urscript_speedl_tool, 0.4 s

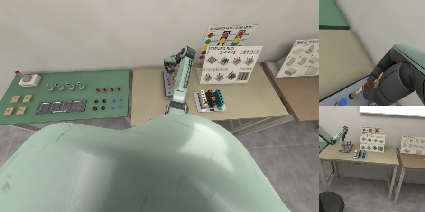R 74 703 647, -1 100 0, -60 0 80, 3, tips 20 40 149, 21 73 151, 8 52 85, -13 49 75. Base. Camera 853, 0 90 43, 100 0 0

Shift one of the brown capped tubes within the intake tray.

speedl(in_tool([-0.024, 0.039, -0.109, 0.00, 0.00, 0.00]), a=5)
rq_move(255)
set_thumb([0.000, 0.000, 0.000])
set_index([0.000, 0.000, 0.000])
set_middle([0.000, 0.000, 0.000])
set_ring([0.000, 0.000, 0.000])
set_base([0.000, 0.000, 0.000])
